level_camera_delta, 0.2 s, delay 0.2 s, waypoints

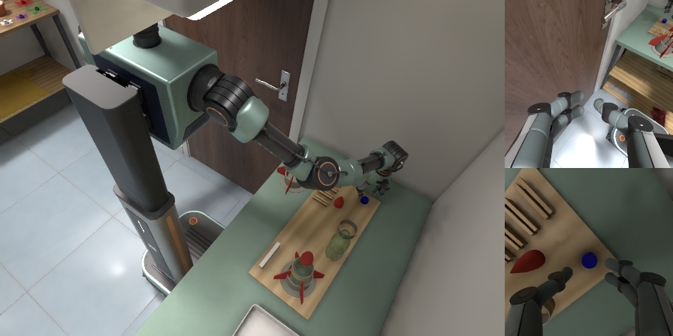R 486 993 663, -1 100 1, 98 0 21, 46, tips 0 -32 146, 12 31 146, -12 31 146. L -169 842 1188, 67 74 -1, -1 0 -100, 13, tips 0 16 146, 12 -15 147, -12 -14 146. Base. Camera 1060, 3 79 62, 100 -3 0

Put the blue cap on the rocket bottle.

R498536500500500500500t500500500i500500500m500500500 L499500500501501501499t500500500i500500500m500500500 B500500500
